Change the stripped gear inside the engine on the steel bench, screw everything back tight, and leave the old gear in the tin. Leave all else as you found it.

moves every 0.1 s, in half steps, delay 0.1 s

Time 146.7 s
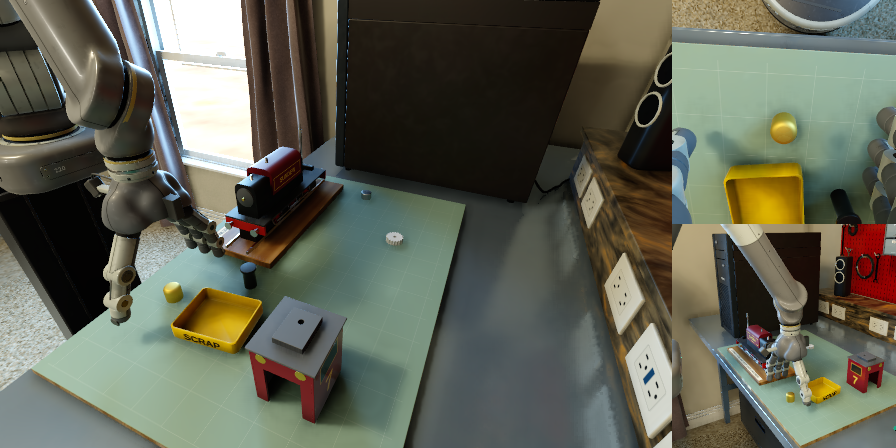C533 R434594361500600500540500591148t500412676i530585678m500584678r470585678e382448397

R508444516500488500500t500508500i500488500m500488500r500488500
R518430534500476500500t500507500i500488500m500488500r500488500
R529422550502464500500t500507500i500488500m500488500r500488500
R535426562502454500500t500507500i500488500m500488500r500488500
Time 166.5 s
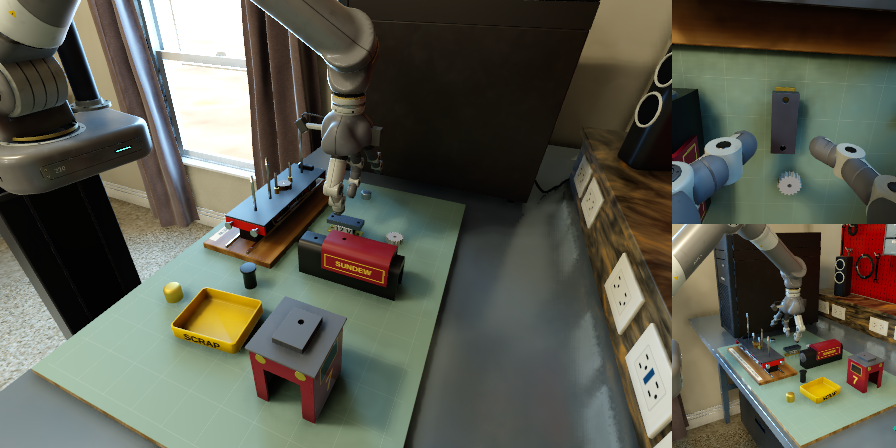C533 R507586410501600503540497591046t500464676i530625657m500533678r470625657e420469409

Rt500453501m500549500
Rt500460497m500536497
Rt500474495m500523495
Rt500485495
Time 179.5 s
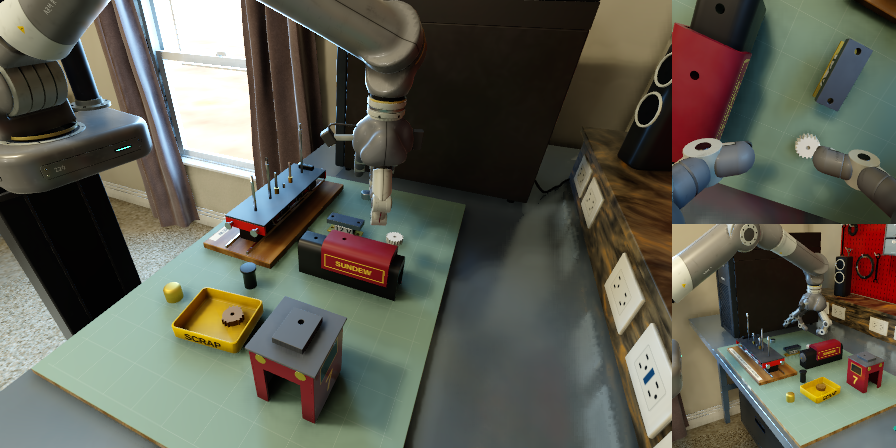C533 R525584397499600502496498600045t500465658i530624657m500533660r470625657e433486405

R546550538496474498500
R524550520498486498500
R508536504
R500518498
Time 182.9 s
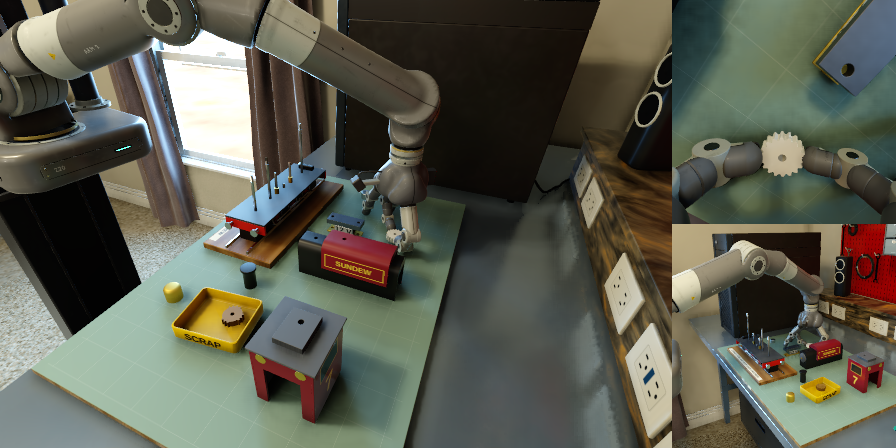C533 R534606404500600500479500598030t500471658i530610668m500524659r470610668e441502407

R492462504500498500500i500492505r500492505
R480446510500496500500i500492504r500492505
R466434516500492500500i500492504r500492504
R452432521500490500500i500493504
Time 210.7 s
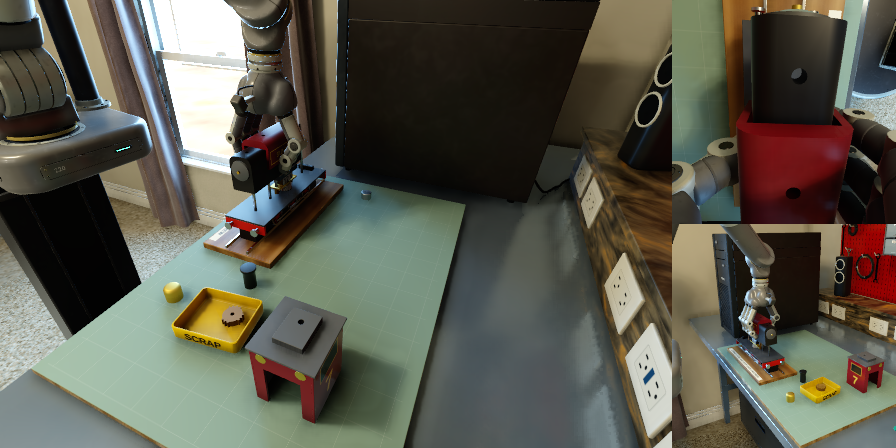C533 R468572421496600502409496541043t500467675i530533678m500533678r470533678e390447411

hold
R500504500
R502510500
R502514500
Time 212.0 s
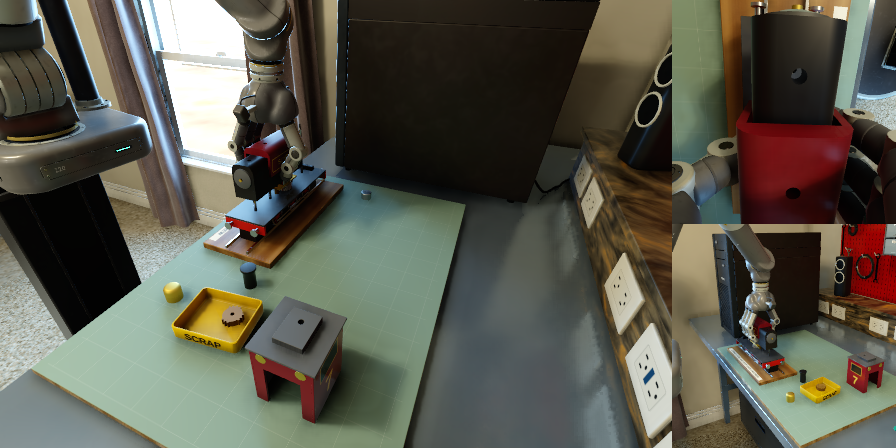C533 R469576422496600502409496541043t500467675i530533678m500533678r470533678e392448410

hold
R500500500
hold
hold
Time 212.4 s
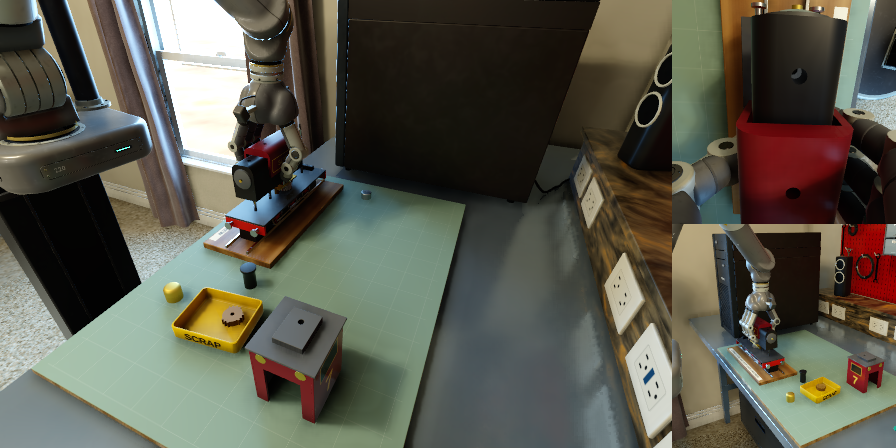C533 R469576421496600502409496541043t500467675i530533678m500533678r470533678e392448410

hold
R500500500
R500504500
R500510500
R500512500
R500508500
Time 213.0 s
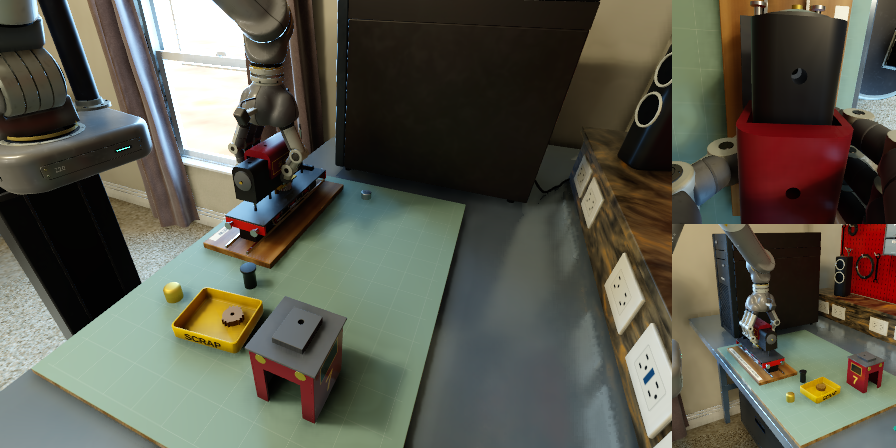C533 R469577421496600502409496541043t500467675i530533678m500533678r470533678e393449410

R500502500
R500500500
hold
hold
R498498500
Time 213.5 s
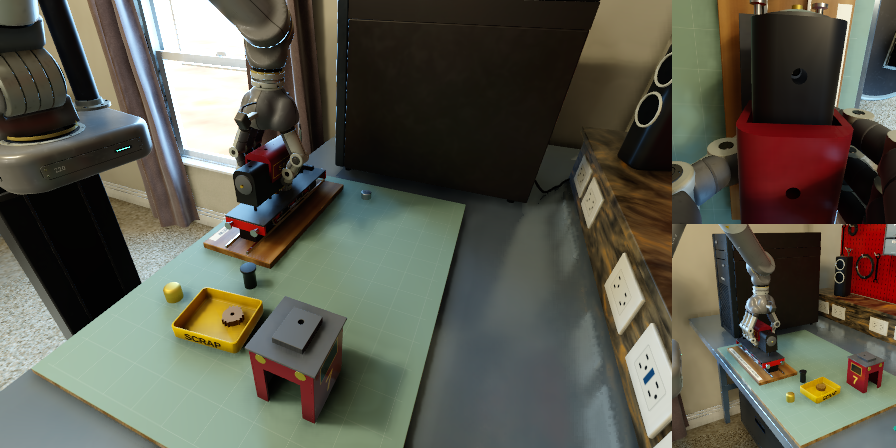C533 R469579421496600502409496541043t500467675i530533678m500533678r470533678e394449410

R498500500
R500500498
hold
R500500500
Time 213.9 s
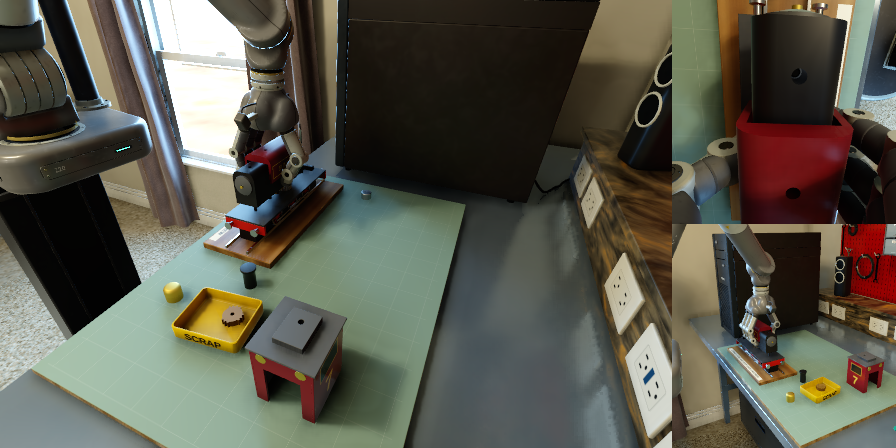C533 R469579421496600502409496541043t500467675i530533678m500533678r470533678e394449409

R500502502
R500504500
R500504500
R500504500
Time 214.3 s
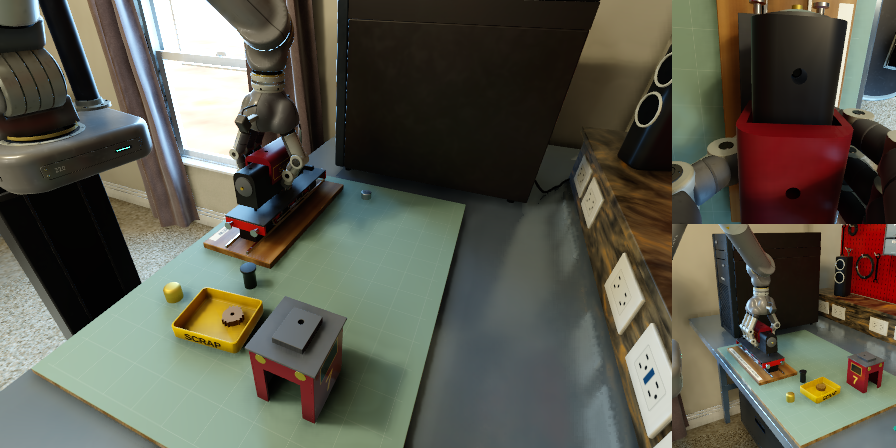C533 R469580421496600502409496541043t500467675i530533678m500533678r470533678e395450409

hold
hold
hold
R498512500
R498524500
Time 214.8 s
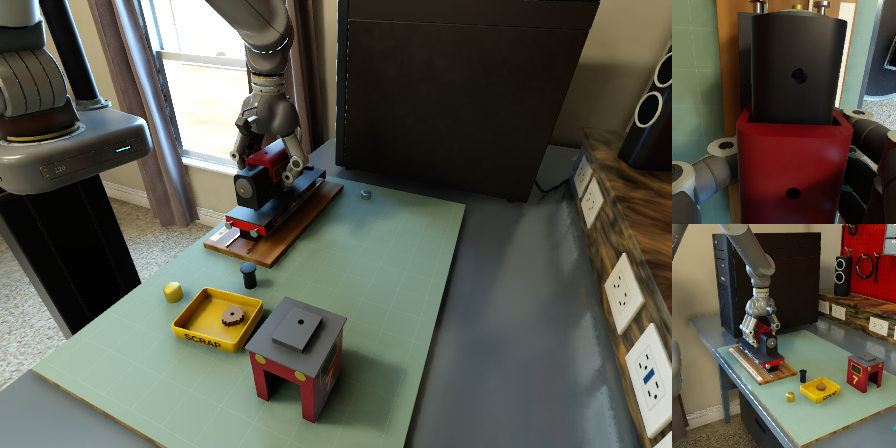C533 R469581421496600502409496541043t500467675i530533678m500533678r470533678e396450409

R500522500
R500514500t500514497m500491498
R498506500
hold
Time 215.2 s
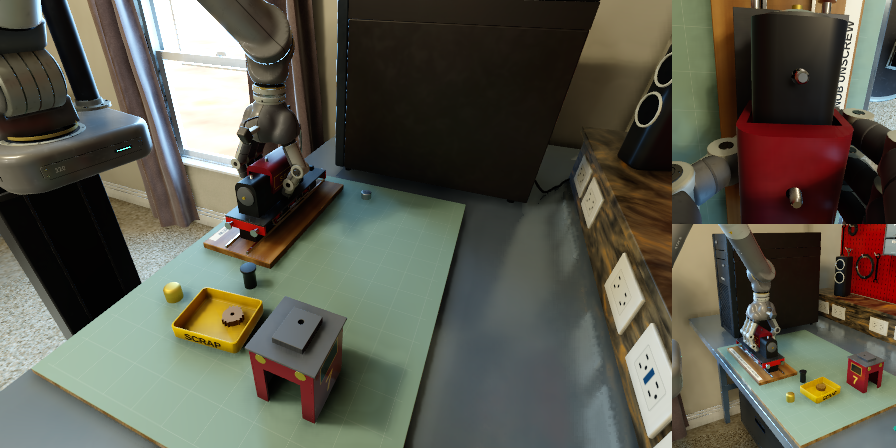C533 R469585421496600502409496541043t500467675i530533678m500533678r470533678e398452408

hold
R500502500t500507498i500496499m500495499r500496499
Rt500500499i500499500m500499500r500499500
Rt500498500i500502500m500502500r500502500
Rt500498500i500503500m500503500r500503500
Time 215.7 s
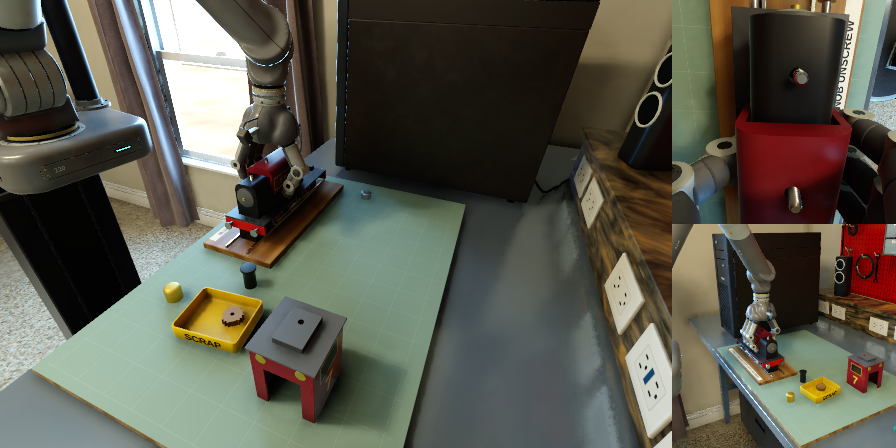C533 R469586421496600502409496541045t500465675i530533678m500533678r470534678e398452408

R500500500t500497500i500504500m500504500r500504500
Rt500492500i500508500m500507500r500508500
Rt500486500i500512500m500512500r500512500
hold
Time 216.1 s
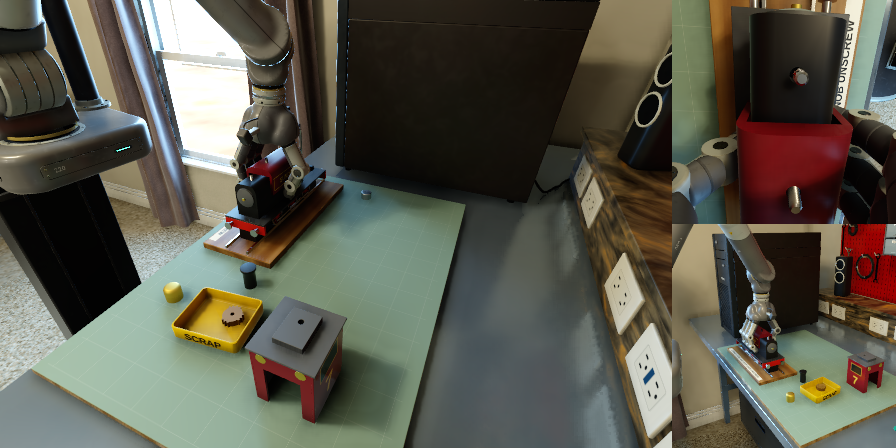C533 R469586422496600502409496541055t500460675i530539678m500539678r470539678e398452408

hold
Ri500503500m500503500
hold
hold
R500490500
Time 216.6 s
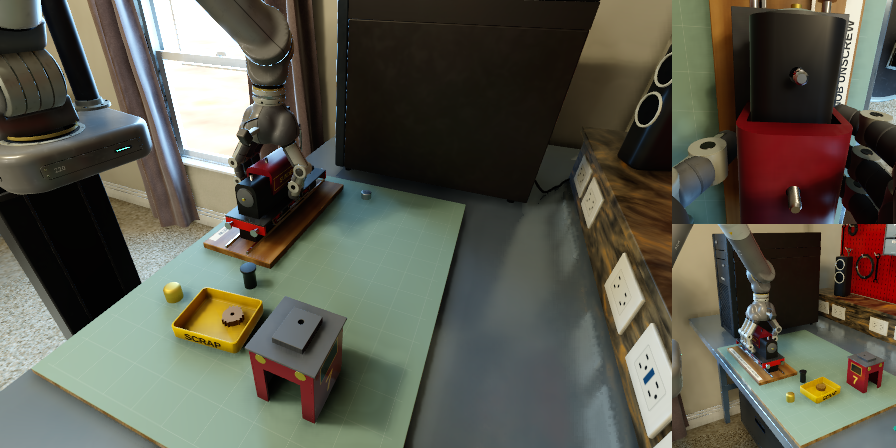C533 R469586422496600502409496541074t500450675i530548678m500548678r470547678e398452408

R500474500
R500452500
R500430500
R498426500
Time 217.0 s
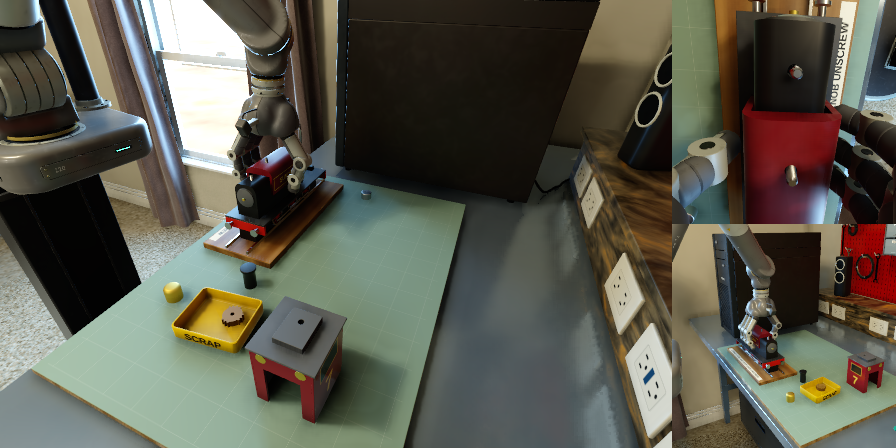C533 R469580422496600502409496541074t500450675i530548678m500548678r470548678e395450409

R500438500
R500460500
hold
hold
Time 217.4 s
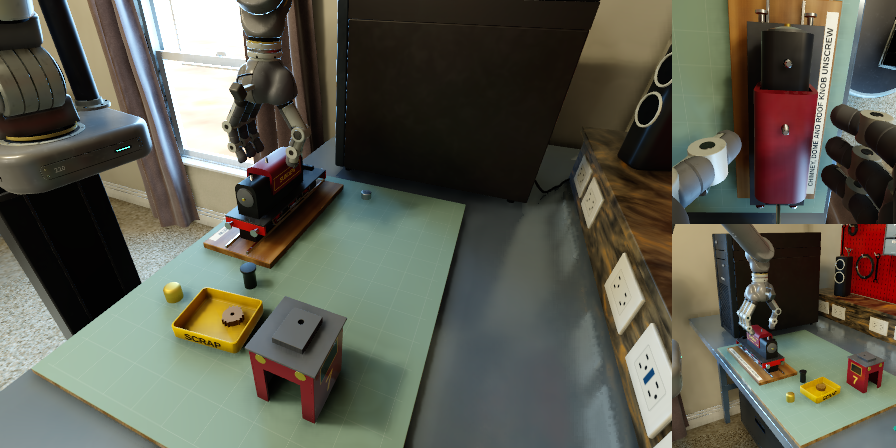C533 R469566422496600502409496541074t500450675i530548678m500548678r470548678e387446412

hold
hold
Rt500497501i500504501m500503500r500505501
Rt500488504i500518501m500513503r500518501
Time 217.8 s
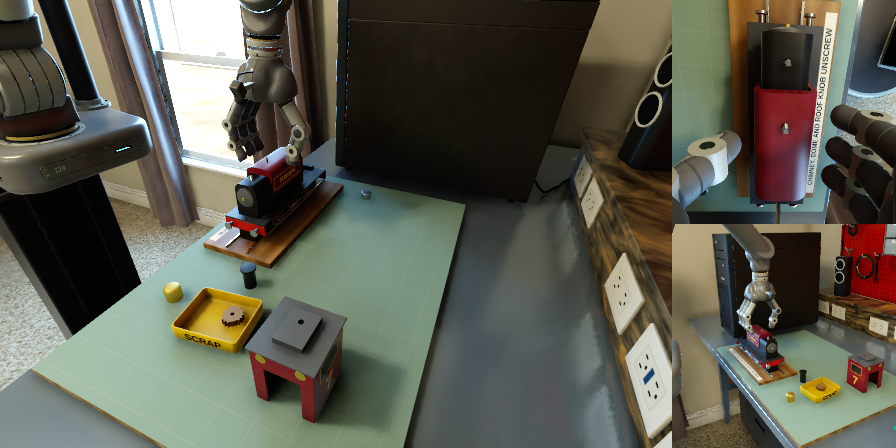C533 R469566422496600502409496541074t500450675i530548678m500548678r470548678e387446412

Rt500476505i500549495m500526503r500550495
Rt500466501i500562485m500536500r500562485
Rt500471498i500550483m500529497r500550483
Rm500518497
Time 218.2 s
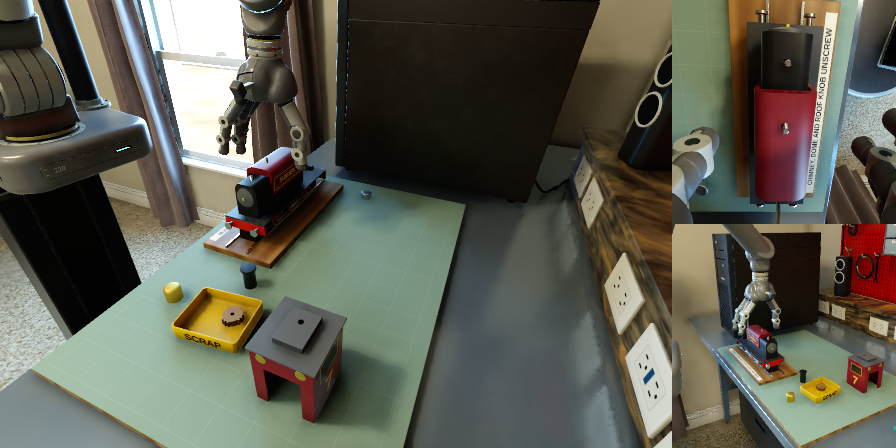C533 R469566422496600502409496541132t500423680i530602672m500579681r470602672e387446412

Rt500490497i500512492r500513491
Rt500492497i500510492m500503499r500509492
Rt500495499r500507494
R500492500t500506499m500492500
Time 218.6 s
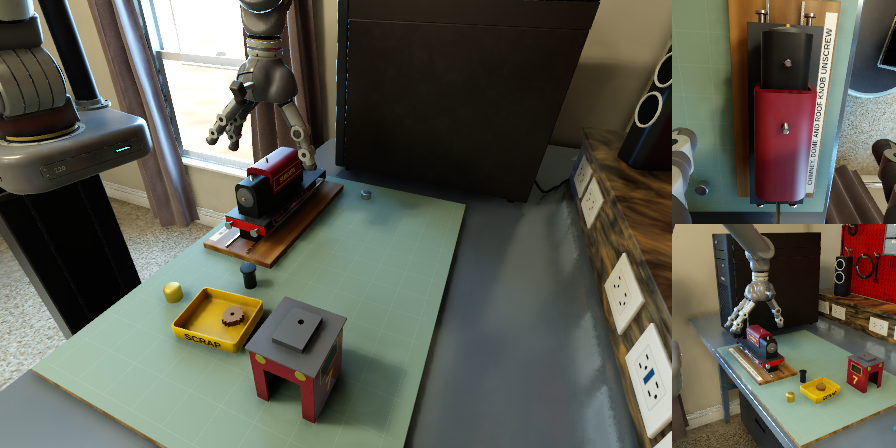C533 R469566422496600502409496541152t500409676i530622659m500590678r470622659e387446412

R500480498t500512500m500488500
R496470490500506500500m500489500
R486464476500518500500t500509499m500490499
R474474454500534498500t500507499m500490499
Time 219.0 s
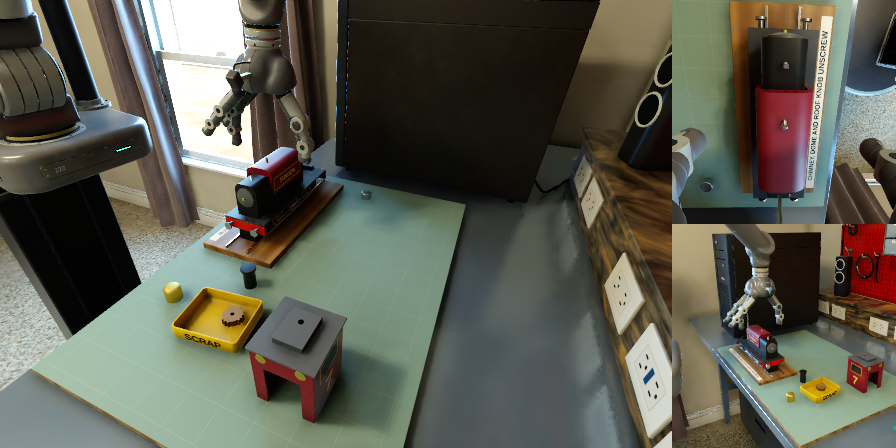C533 R468562420496600502410496544136t500419676i530625657m500578679r470625657e385445413

R459496430500550498500t500507500m500489500
R453514418500560500500t500507500m500488500
R451520415498562500500t500507500m500488500
R451522415498562500500t500507500m500488500
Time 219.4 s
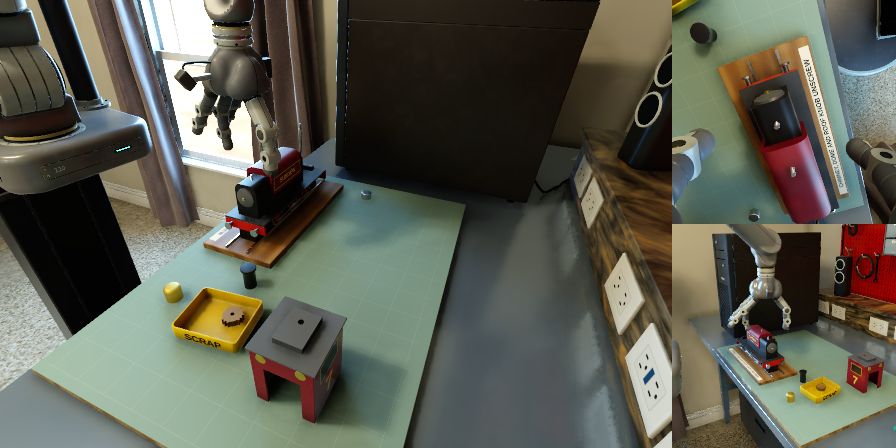C533 R458562402498600503439497579111t500428676i530625657m500562678r470625657e375442415

R451524417498562500500t500508499m500488500
R451524415498562500500t500508499m500488500
R451522415498562500500t500509500m500488500
R451524417498562500500t500509500m500488500
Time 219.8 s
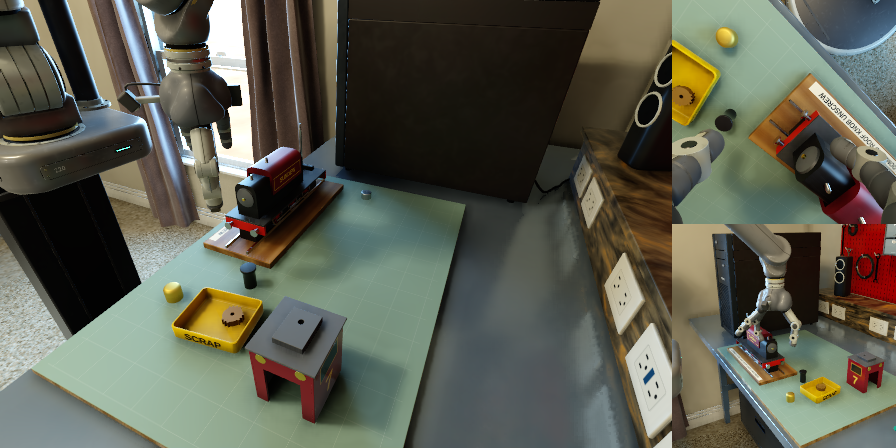C533 R446567383500600502484498599088t500437676i530625657m500548678r470625657e372441413

R451524417496562500500t500510500m500488500
R455536420496558500500t500510500m500488500
R461552428498550500500t500509500m500488500
R469568444498538502500t500511500m500495500
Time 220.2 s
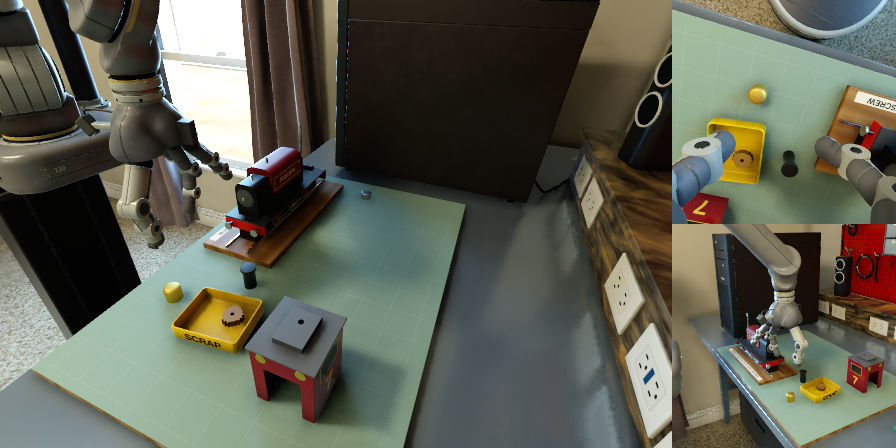C533 R437574368501600501524499597066t500446676i530625657m500536678r470625657e372442410

R480578464498526502500t500512500m500495500
R488570482498514500500t500512500m500496500
R496550494t500512500
R500528500t500512500m500498500
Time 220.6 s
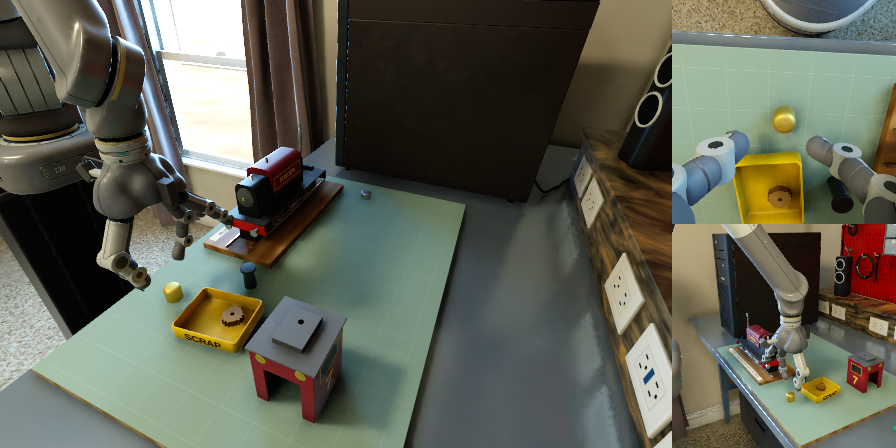C533 R433590360500600501541500591045t500460676i530625657m500529678r470625657e380447398

Rt500503499i500499501m500494499r500499501
Rt500510497i500494505m500483495r500494505
Rt500502500i500500501m500498500r500500501
R500500500t500510498i500497503m500492497r500497503
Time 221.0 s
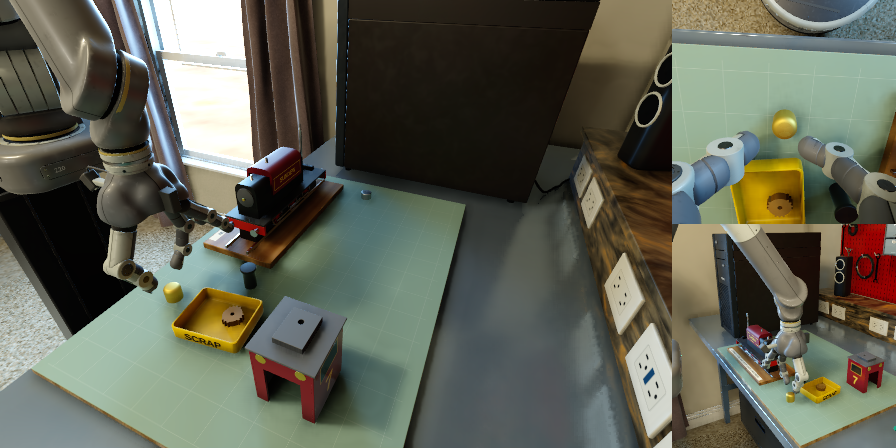C533 R433592361500600500541500591026t500469675i530621660m500518676r470622659e381447398

R500510502t500501501i500503497m500510502r500503497
R500528502t500500501m500508502
R502538502
R500536502i500505496r500505496
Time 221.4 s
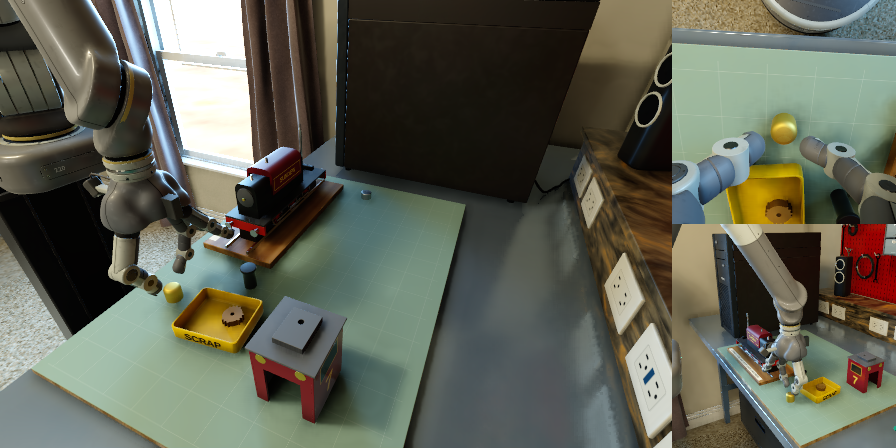C533 R433596361500600500540500591032t500471675i530620661m500526677r470621661e382448397

R500528500i500505496r500505496
R500524500
R500516500
hold
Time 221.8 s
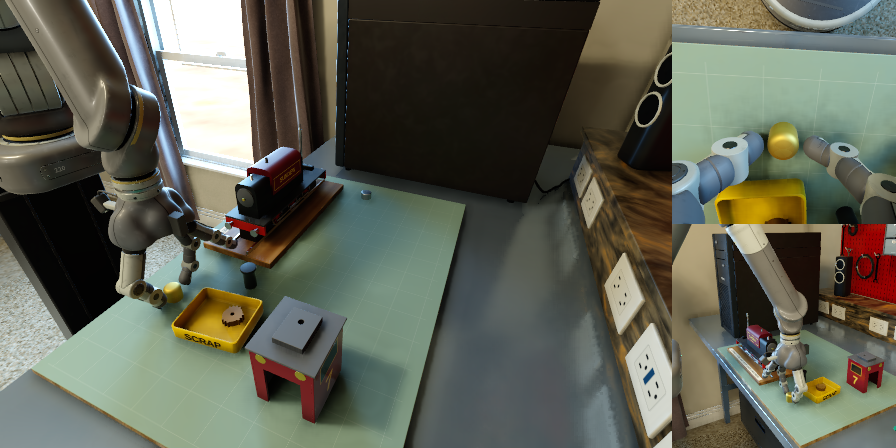C533 R433602361500600500540500591034t500470676i530624658m500528678r470624658e386451393

R498500500
R500500500
hold
hold
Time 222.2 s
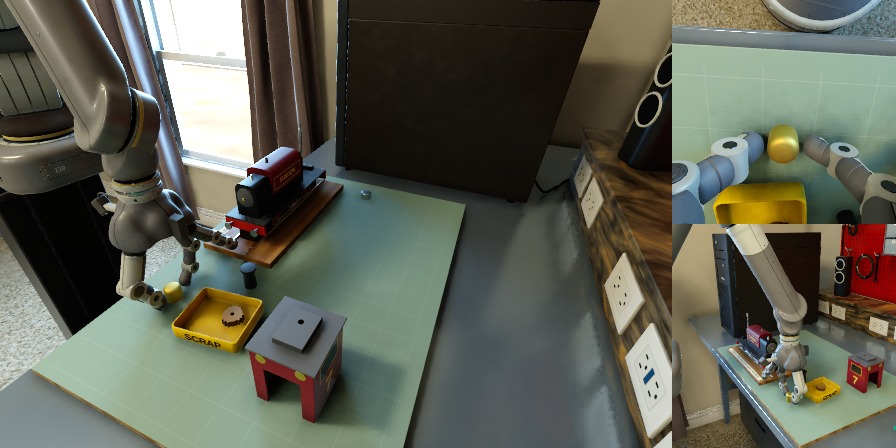C533 R433603361500600500540500591034t500470676i530625657m500528678r470625657e387452392

Rt500504500m500496500
Rt500505500m500495500
Rt500505500m500495500
Rt500502499m500496499
Rt500509497i500497502m500486495r500497502
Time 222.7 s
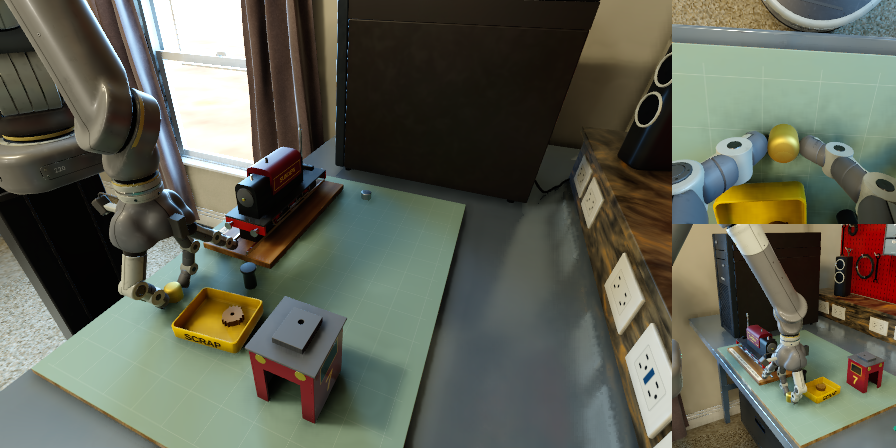C533 R433602361500600500540500592026t500474676i530624657m500523678r470625657e387452392

Rt500514495i500493506m500478491r500493506
R500498500t500515495i500493506m500478491r500493506
R500488500i500492506r500492506
R500474500i500492506r500492506
R500460502i500492506m500479492r500492506
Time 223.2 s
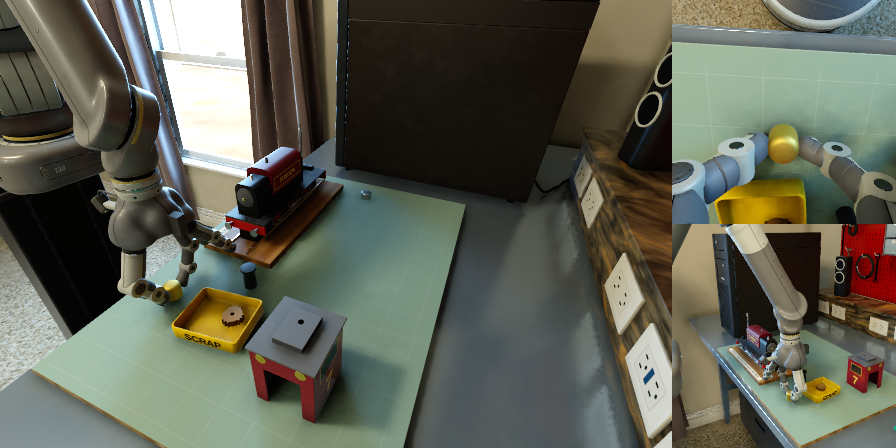C533 R433601361500600500540500592022t500476675i530615664m500521677r470616664e386451393

R502446504500498500500i500492505m500480493r500492505
R508428516500490500500t500513496i500492505m500481493r500492505
R514414528500484500500t500512496i500492505r500492505
R520408536500480500500i500492504m500482493r500492505
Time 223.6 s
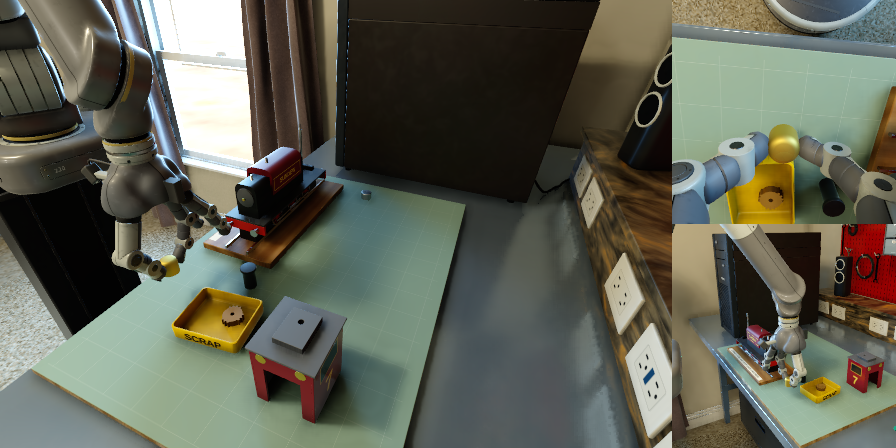C533 R435587363501600500536500593022t500476675i530606671m500521677r470606671e380446400

R524412542500476502500t500511497m500483494
R531422552502468502500t500510497i500496502r500497502
R539434564502462500500i500495502m500484494r500499500
R541446572500458500500m500485495
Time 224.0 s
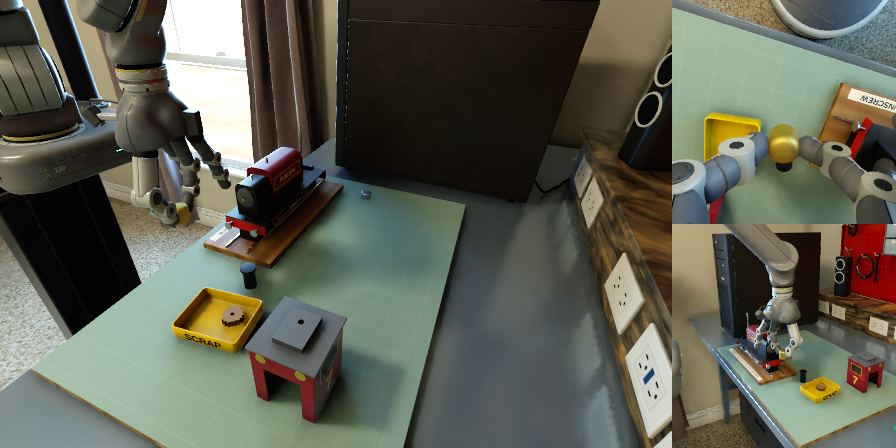C533 R441568374501600500515500599022t500476675i530599674m500521677r470600675e371441412

R545452578500454502500t500509497
R545454580502452502500m500486495r500498501
R547454580502454500500r500497501
R545456578500454500500t500508497m500487495
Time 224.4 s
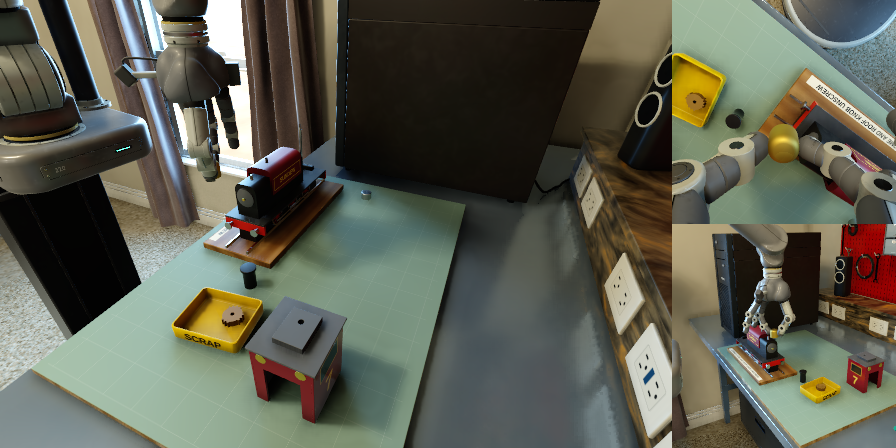C533 R451557391500600500479500598022t500476675i530595676m500521678r470599675e369440418

R545456578500452500500r500497501
R545456578502454500500
R545460578502454500500
R541484570502458500500t500509497m500486495
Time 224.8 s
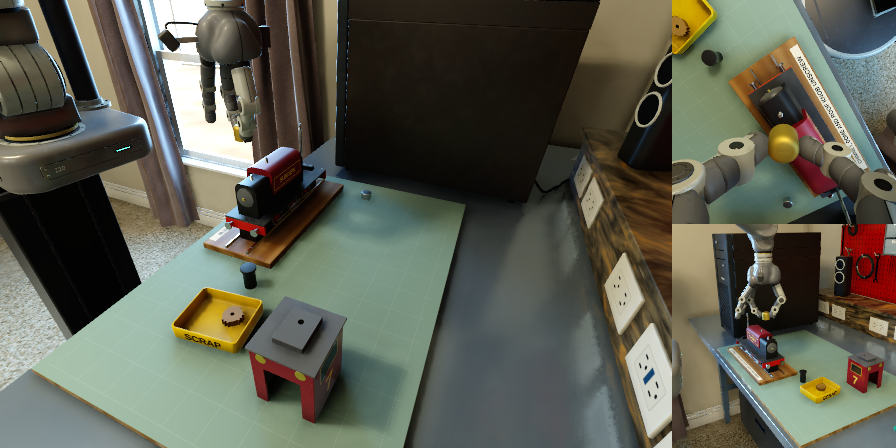C533 R461547408500600500446500584022t500475675i530595676m500521678r470595676e370440421

R533514558500466500500t500510497m500485495
R518534532500482498500
R504538510
R498524498502500500500t500509497
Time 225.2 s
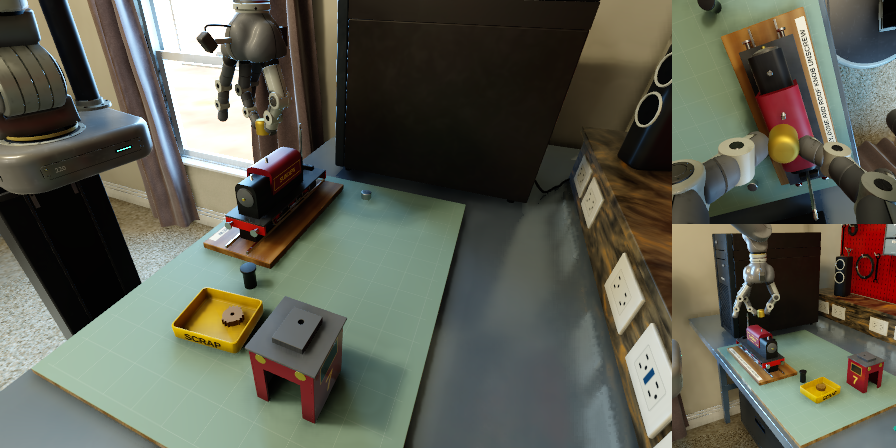C533 R467551419500600499429500571022t500476675i530595676m500521678r470595676e376441419

hold
hold
Rm500486495
R500502500
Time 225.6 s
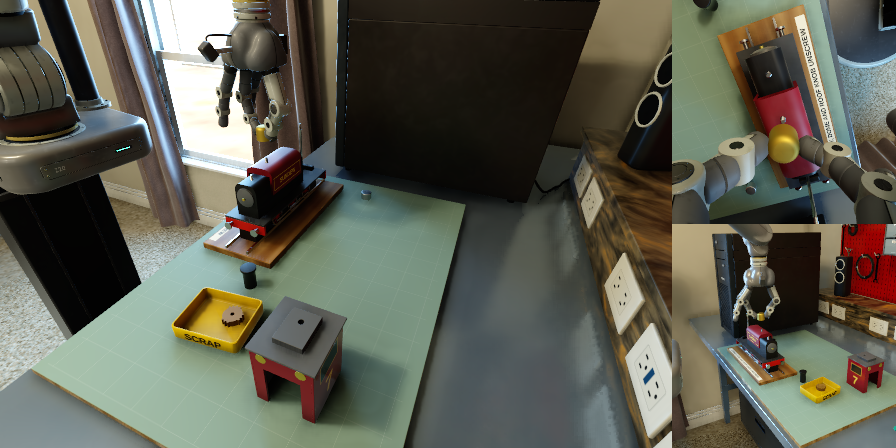C533 R467553419500600500429500571022t500476675i530595676m500521678r470595676e377442418

R500516500
R500530500
R500534500
R500532500
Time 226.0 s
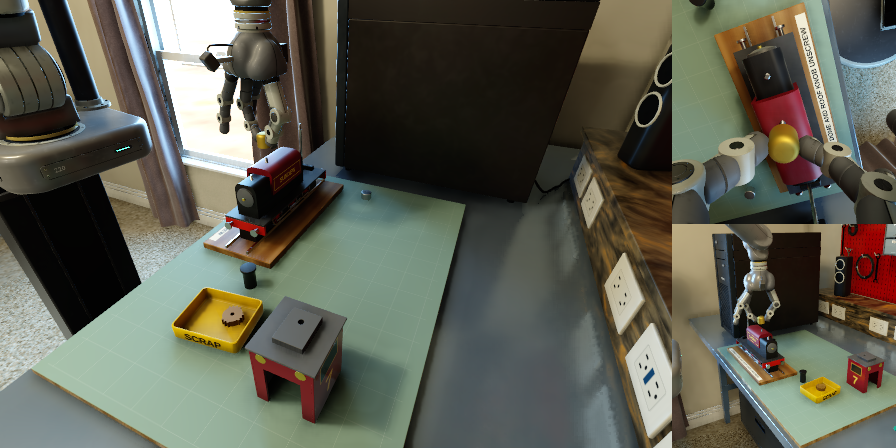C533 R467558419500600500429500571022t500476675i530595676m500521678r470595676e380443417

R500524500
R500516500
R500508498
R502504498
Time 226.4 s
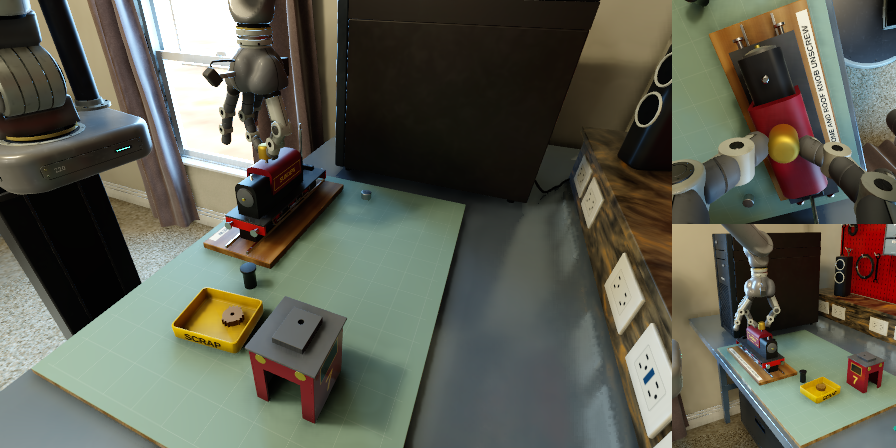C533 R467562419500600500429500571022t500476675i530595676m500521678r470595676e382443416

R500502500
R500500502
hold
R498500500
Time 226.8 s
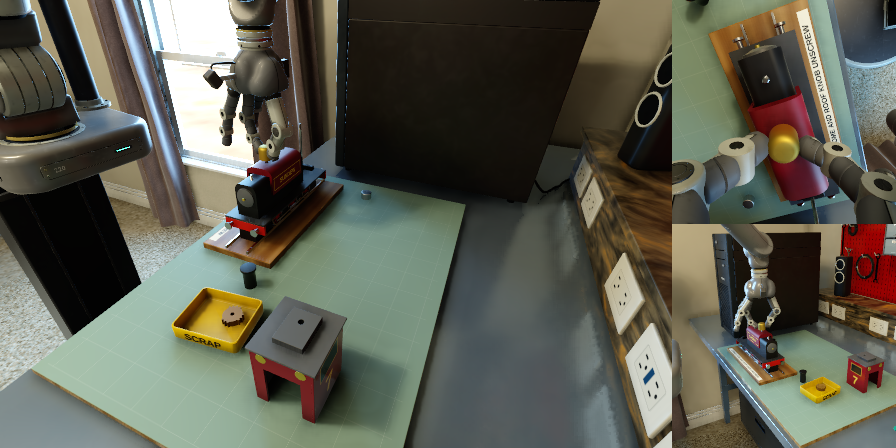C533 R467563419500600500429500571022t500476675i530595676m500521678r470595676e382443416

hold
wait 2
R502500500
hold
hold
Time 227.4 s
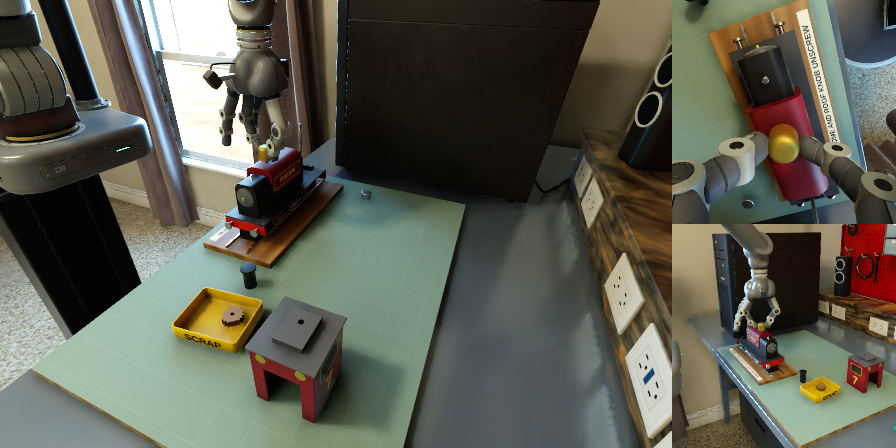C533 R467563419500600500429500571022t500476675i530595676m500521678r470595676e382444415

hold
R498502500
R498504500500502500500
R500504500500516500500
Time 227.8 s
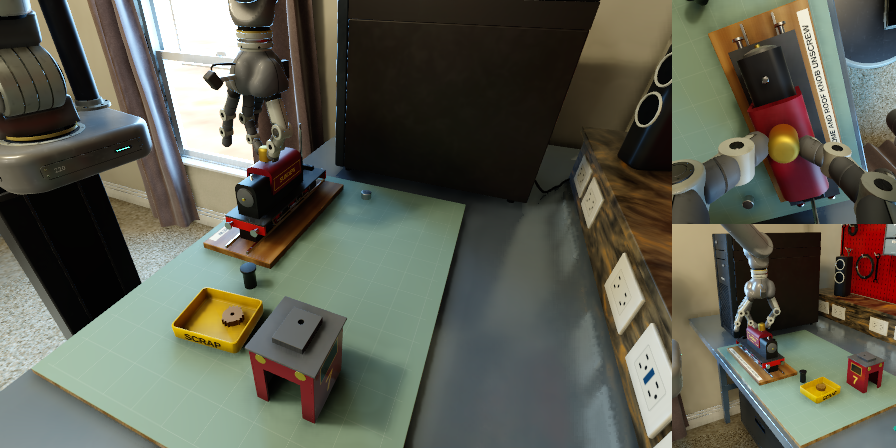C533 R467564419500600500430500571022t500476675i530595676m500521678r470595676e382444415

R500504500500534500500
R500502500500562500500
R498500500500588500500
R498500500500598500500
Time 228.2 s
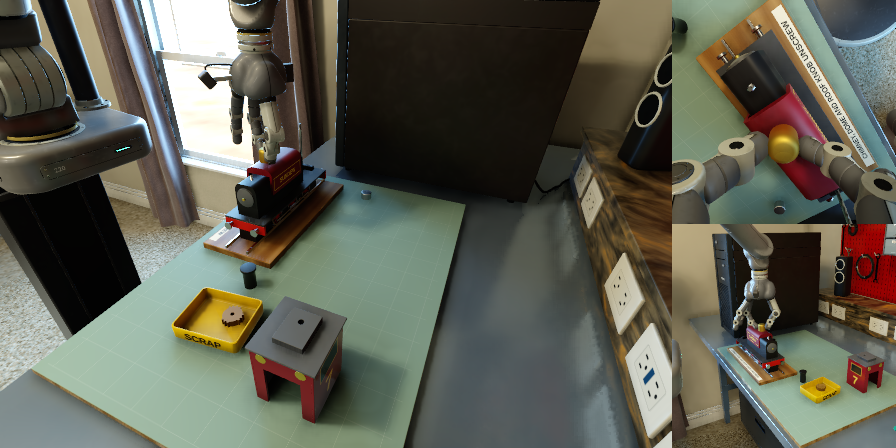C533 R467564419500600500460500591022t500476675i530595676m500521678r470595676e383444416

R498500500500600500500
R498500500500600500500
R498500500500600500500
R498500500500600500500
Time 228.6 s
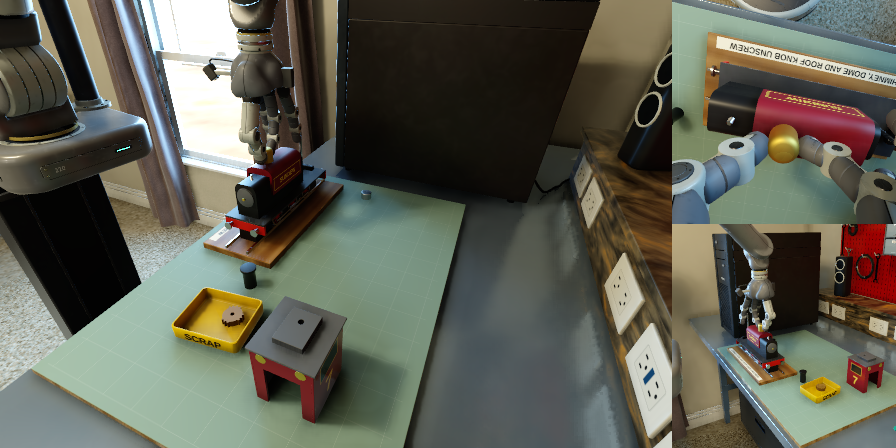C533 R467564418500600500535500594022t500476675i530595676m500521678r470595676e383443418

R500500500500598500500
R500500500500596500500
R498500500500596500500
R498500500500596500500
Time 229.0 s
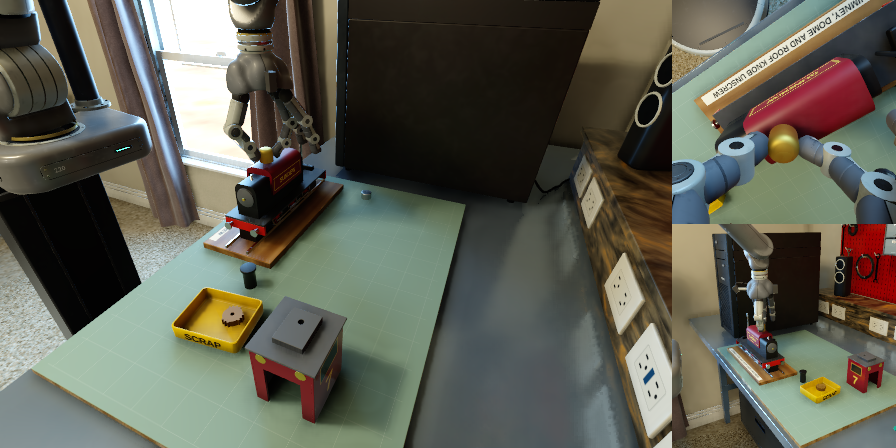C533 R467564418500600500590500544022t500476675i530595676m500521678r470595676e383443420

R500500500500596500500
R500500500500596500500
R500500500500596500500
R500500500500596500500
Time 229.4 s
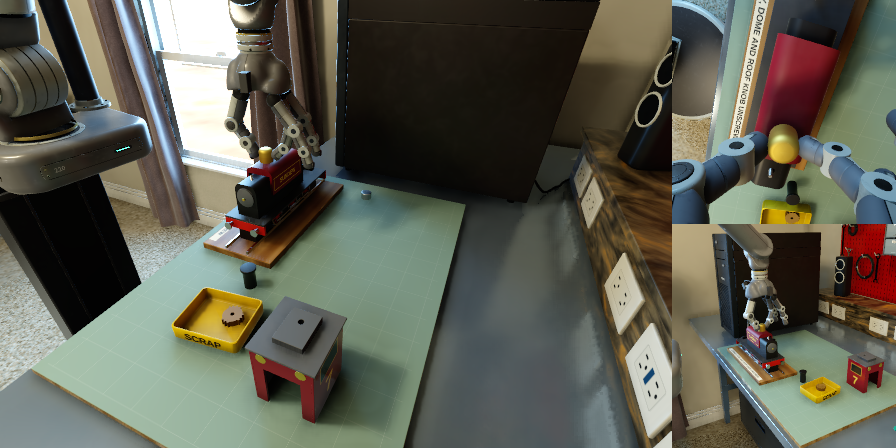C533 R467564418500600500596500471022t500476675i530595676m500521678r470595676e383443422

R500500500500596500500
R500500500500596500500
R500500500500596500500
R500498500500594500500
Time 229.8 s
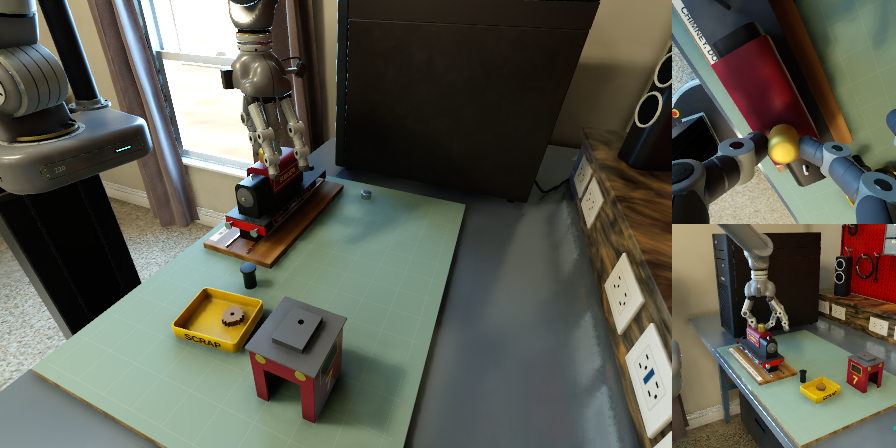C533 R467564418500600500550500414022t500476675i530595676m500521678r470595676e383443424

R500498500500594498500
R500500500500596498500
R500500500500596500500
R500500500500596500500
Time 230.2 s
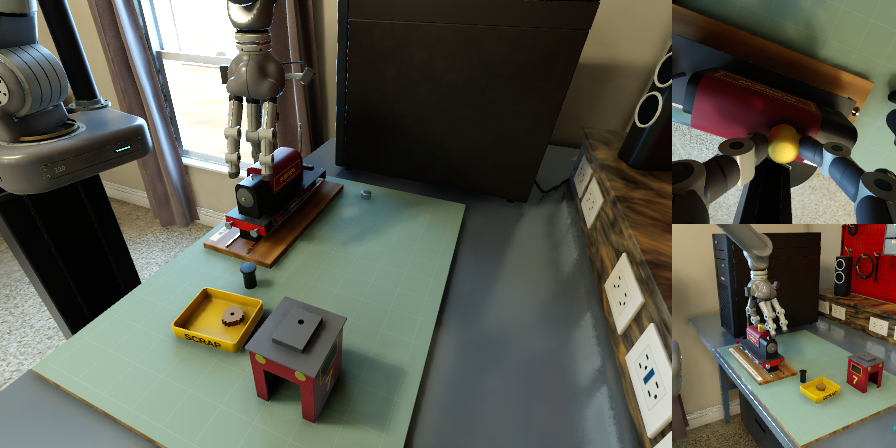C533 R467564418501600500479500402022t500475675i530595676m500521678r470595676e383443426

R500498500500596500500
R500498500500596500500
R500500500500596500500
R500498500500596500500
